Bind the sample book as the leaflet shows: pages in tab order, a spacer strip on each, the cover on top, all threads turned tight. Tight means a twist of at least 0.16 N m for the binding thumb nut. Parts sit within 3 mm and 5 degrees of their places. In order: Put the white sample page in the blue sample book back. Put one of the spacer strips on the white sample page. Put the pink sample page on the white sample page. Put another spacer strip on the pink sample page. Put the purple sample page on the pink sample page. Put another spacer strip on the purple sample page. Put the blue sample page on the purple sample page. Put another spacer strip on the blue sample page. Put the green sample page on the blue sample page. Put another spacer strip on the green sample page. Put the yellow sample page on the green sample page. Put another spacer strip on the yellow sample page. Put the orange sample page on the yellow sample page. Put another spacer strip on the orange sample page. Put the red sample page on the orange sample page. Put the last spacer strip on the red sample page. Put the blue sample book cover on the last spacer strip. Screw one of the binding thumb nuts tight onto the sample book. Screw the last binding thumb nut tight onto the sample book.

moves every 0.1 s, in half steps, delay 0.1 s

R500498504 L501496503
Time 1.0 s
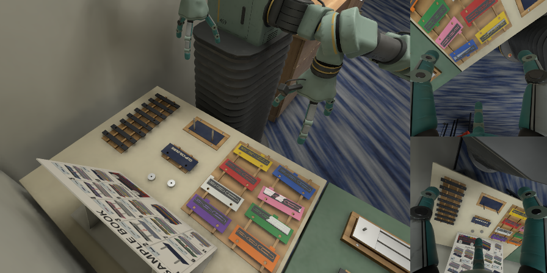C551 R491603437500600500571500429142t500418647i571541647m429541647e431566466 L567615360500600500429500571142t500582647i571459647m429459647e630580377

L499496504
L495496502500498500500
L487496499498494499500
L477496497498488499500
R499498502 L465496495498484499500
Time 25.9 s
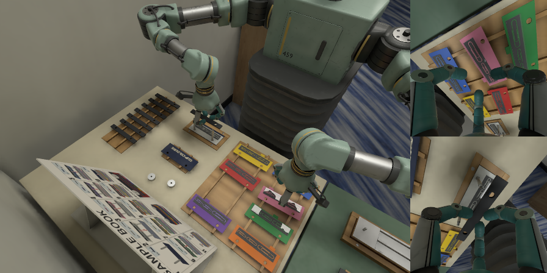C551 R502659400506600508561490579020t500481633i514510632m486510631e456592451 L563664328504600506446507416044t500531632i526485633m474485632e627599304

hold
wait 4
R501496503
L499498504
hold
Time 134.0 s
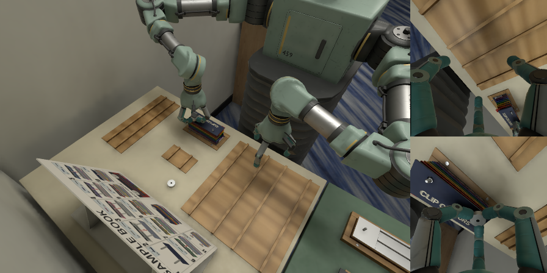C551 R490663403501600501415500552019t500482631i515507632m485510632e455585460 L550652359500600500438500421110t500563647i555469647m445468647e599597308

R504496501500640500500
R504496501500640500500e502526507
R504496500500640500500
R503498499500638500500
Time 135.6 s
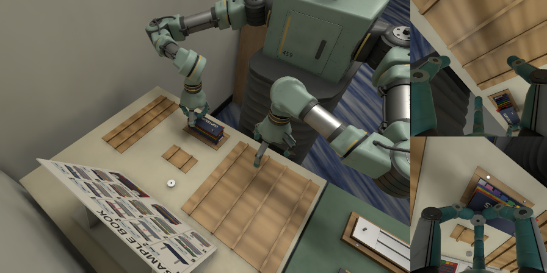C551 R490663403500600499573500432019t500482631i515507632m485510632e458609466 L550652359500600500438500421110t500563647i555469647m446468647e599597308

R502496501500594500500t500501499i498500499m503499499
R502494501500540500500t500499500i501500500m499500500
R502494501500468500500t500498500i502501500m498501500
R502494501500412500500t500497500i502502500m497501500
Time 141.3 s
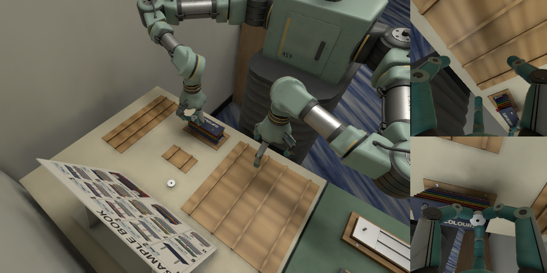C551 R490663403501600499452501588019t500482632i515507631m485510632e455588462 L550652359500600500438500421110t500563647i555469647m445468647e599597308

R503498499500638500500
R503496499500640500500
R504496501500640500500
R503496499500640500500
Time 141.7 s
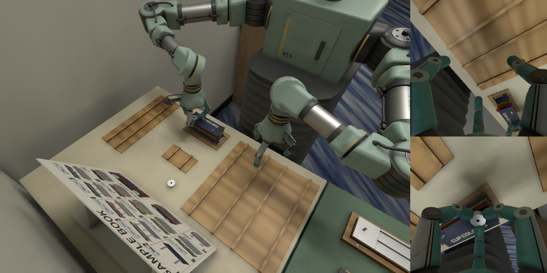C551 R490663403500600499533501595019t500482632i515507631m485510632e456594464 L550652359500600500438500421110t500563647i555469647m446468647e599597308

R503496499500638500500
R503496499500638500500
R502496501500640500500i491498495m508493494
R502498501500640500500
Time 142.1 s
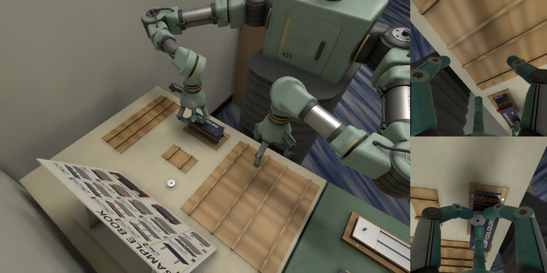C551 R490663403500600499592500539019t500482632i515507631m485510632e456601465 L550652359500600500438500421110t500563647i555469647m445468647e599597308

R502496501500640500500e509530499
R502496501500638500500
R503496499500638500500
R503498499500640500500
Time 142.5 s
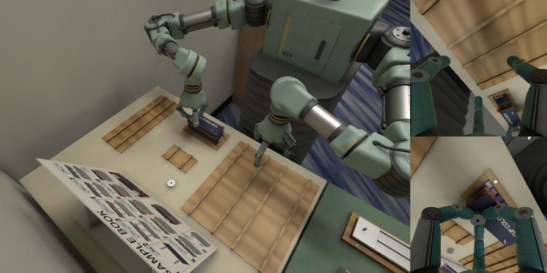C551 R490663403499600500591500458020t500482632i515508631m485510632e458606465 L550652359500600500438500421110t500563647i555469647m445468647e599597308

R502496501500632500500t500504498i494498497m507495496
R502494501500594500500t500501499i498499499m502498499
R502494501500540500500t500499500i501500500m499500500
R502494501500468500500t500498500i501501500m498501500
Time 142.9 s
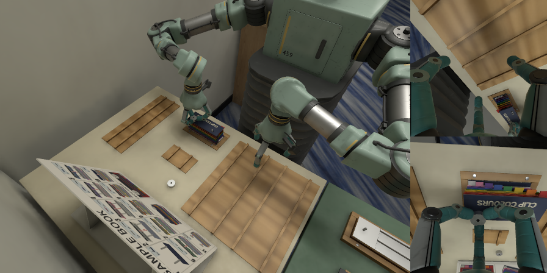C551 R490663403499600500536500407020t500482632i515508632m484510633e460613465 L550652359500600500438500421110t500563647i555469647m445468647e599597309

R502494501500412500500t500497499i502502499m497501499
R502494501500376500500t500497499i502502499m497501499
R502496501500364500500t500497500
R504498501500360500500i502501500
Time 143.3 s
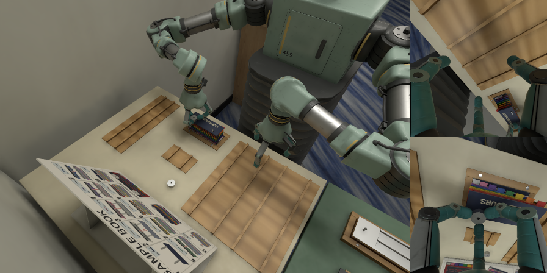C551 R490662403499600500567500425026t500478631i518510632m482511632e459609465 L550652359500600500438500421110t500563647i555469647m445468647e599597308

R504498501500360500500i502501501
R504498501500360500500
R502498501500362500500t500500501i501501501
R502498501500362500500
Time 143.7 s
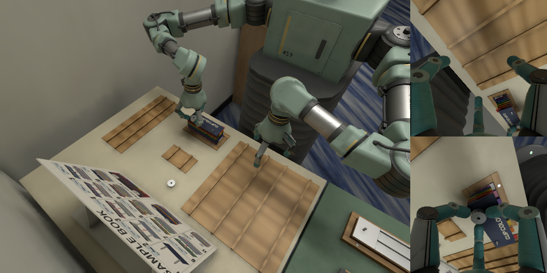C551 R490662403500600500600500500030t500476632i520511632m480512632e457603465 L550652359500600500438500421110t500563647i555469647m445468647e599597309

R502496501498362499500
R502496501498360499500
R502496501499360502500m499500501
R502496501499362502500
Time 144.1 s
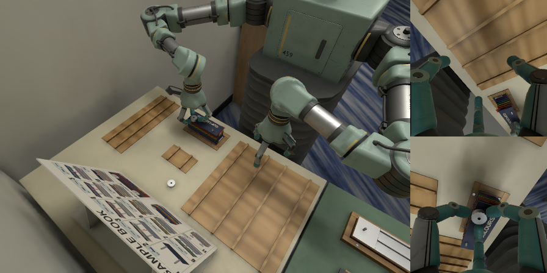C551 R490662403501600499567500574030t500477633i520511633m480512632e456597464 L550652359500600500438500421110t500563647i555469647m446468647e599597309

R502496501499362502500
R502498501500362500500e496460488
R502498501500360500500
R502498501500360500500
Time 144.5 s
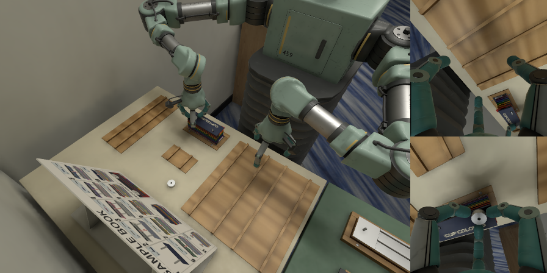C551 R490662403501600499490501600031t500476633i520511633m480512633e455591463 L550652359500600500438500421110t500563647i555469647m446468647e599597309

R502496501500362500500
R504496501500362500500
R504496501499362502500
R503496499499360502500
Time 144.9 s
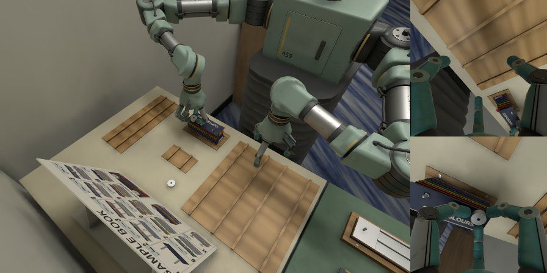C551 R490662403501600500420501560031t500476633i520511633m480512633e455585461 L550652359500600500438500421110t500563647i555469647m445468647e599597308

R502498501500360500500
R502498501500360500500
R502498501500362500500
R503496499499362502500
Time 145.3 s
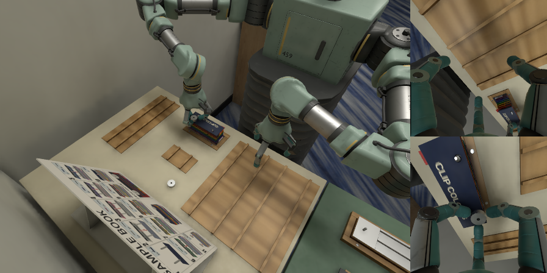C551 R490662403501600500402501480031t500476633i520511633m480512633e455580459 L550652359500600500438500421110t500563647i555469647m446468647e599597308

R503496499499362502500e505462476
R504496501500360500500
R502496501500368500500
R502498501500408500500
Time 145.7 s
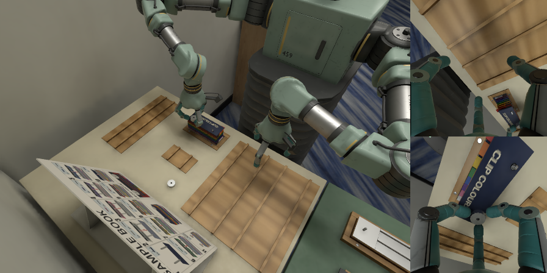C551 R490662403500600500449500414031t500476633i520511633m480512633e456573456 L550652359500600500438500421110t500563647i555469647m446468647e599597308

R502498501499452502500
hold
hold
hold
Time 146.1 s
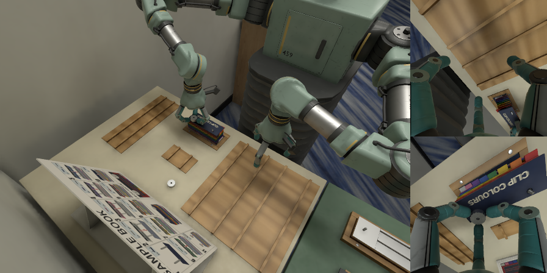C551 R490662403500600500488500401031t500476633i520511633m480512633e456570455 L550652359500600500438500421110t500563647i555469647m445468647e599597309

R504498501t500505500i496498500m505497500
R503500503501508498500
R503500503501546498500t500505500i495498500
R502500501501592498500t500499500i496498500
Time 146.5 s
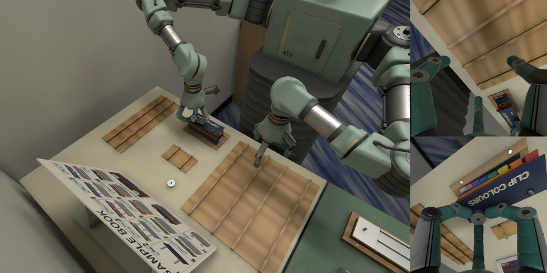C551 R490662403500600500485500401024t500480633i517510633m483510633e456571455 L550652359500600500438500421110t500563647i555469647m446468647e599597309

R502498501500624500500t500500499i499499499m502498498
R502498501500636500500t500503498i495498497m506496496
R501498503500638500500t500506496i491496494m509494493
R501498503500640500500t500507496i490496493m510493493
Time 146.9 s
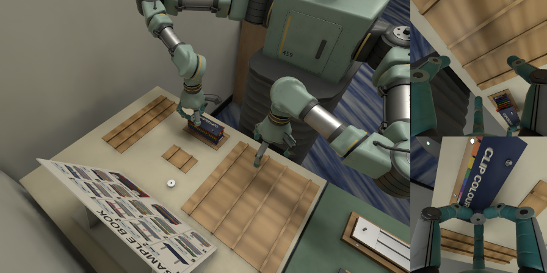C551 R490663403500600500424500435021t500481632i516508632m484510633e456575457 L550652359500600500438500421110t500563647i555469647m446468647e599597309

R502496501500640500500t500505497
R502496501500640500500i491496494
R504496501500640500500e496526509
R502496501500640500500i491497495
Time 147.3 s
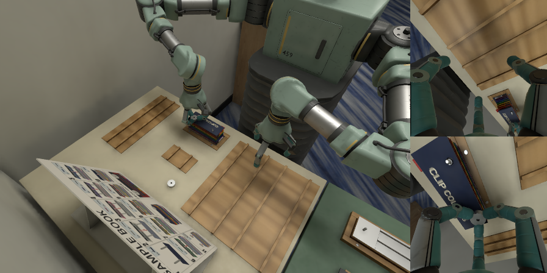C551 R490663403501600500401501513020t500482632i516507632m485509632e455582460 L550652359500600500438500421110t500563647i555469647m445468647e599597308

R504496501500640500500
R502496501500638500500
R504496501500638500500
R502496501500638500500
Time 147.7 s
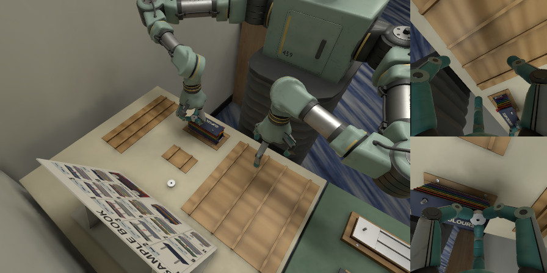C551 R490663403501600500443501582020t500482632i516507632m484509632e455587462 L550652359500600500438500421110t500563647i555469647m445468647e599597309

R504498501500640500500
R503498499500640500500
R504496500500640500500
R503496499500638500500
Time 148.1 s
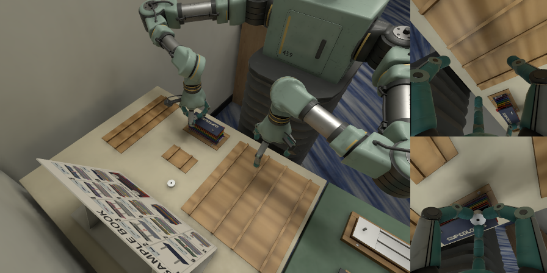C551 R490663403501600499523501597020t500482632i516507632m484509632e455593464 L550652359500600500438500421110t500563647i555469647m446468647e599597309

R502496501500638500500
R502496501500640500500
R502496501500640500500
R502496501500640500500
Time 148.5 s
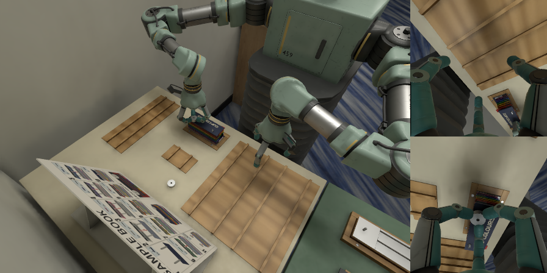C551 R490663403500600499588500548020t500482632i515508632m484509632e456599465 L550652359500600500438500421110t500563647i555469647m445468647e599597309

R502496501500638500500
R503496499500638500500e506528496
R503496499500638500500
R502496501500640500500
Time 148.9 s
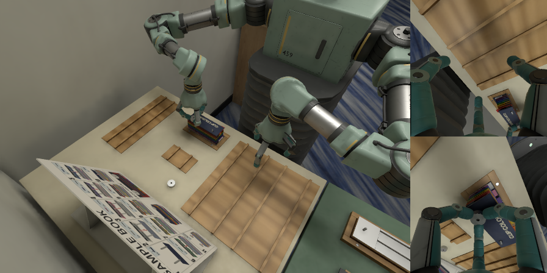C551 R490663403499600500595500468020t500482632i515508632m484509632e458605465 L550652359500600500438500421110t500563647i555469647m445468647e599597309

R502496501500640500500
R502496501501632498500t500504497i493498496m508496495
R502496501500592500500t500501499i498499499m503498499
R502494501500540500500t500499500i501500500m499500500
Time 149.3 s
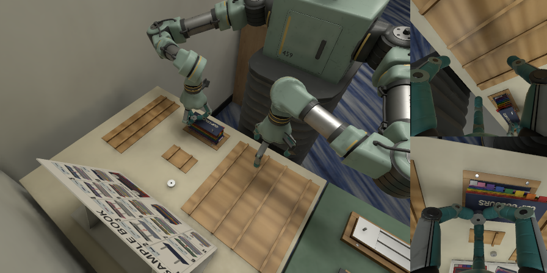C551 R490663403500600500542500409020t500482631i516508632m485510632e459611465 L550652359500600500438500421110t500563647i555469647m446468647e599597308

R502494501500468500500t500497500i502501500m498501500
R502494501500412500500t500496500i502502500m497501500
R502496501500376500500m497501500
R504496501500364500500i502501500
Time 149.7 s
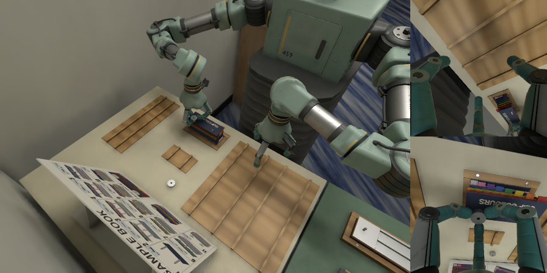C551 R490662403500600500559500419026t500478632i518509632m482511633e459611465 L550652359500600500438500421110t500563647i555469647m445468647e599597308

R504498501500362500500i502502500m498501500
R502498501499362502500
R502498501499360502500t500500501i501502500
R502496501500360500500
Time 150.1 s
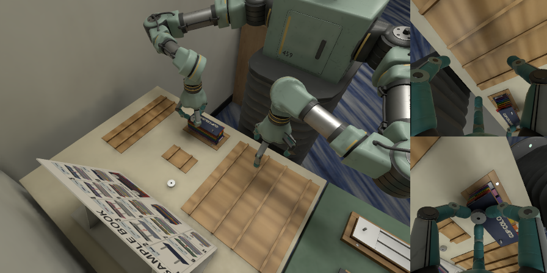C551 R490662403499600500599500489030t500477632i520511632m480512633e457604465 L550652359500600500438500421110t500563647i555469647m445468647e599597308

R504496501500360500500t500500501
R502496501500362500500
R502498501499362502500
R502498501499362502500
